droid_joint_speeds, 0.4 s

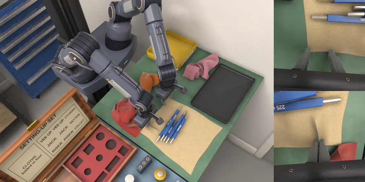R joints -14 47 -16 92 -12 44 12, 514 -179 13, 0 0 -100, 0 -100 0, 2. L joints -28 58 -4 78 -19 54 38, 518 -19 31, 0 0 -100, 0 -100 0, 40. Torso joints 525. Camera 889 -548 1091, -41 38 -83, 78 62 -10

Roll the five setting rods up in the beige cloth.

[0.00, 0.00, 0.00, 0.00, -0.01, 0.00, 0.00, 1.00, 0.00, 0.00, 0.00, 0.00, 0.00, 0.00, 0.00, 0.63, 0.000]
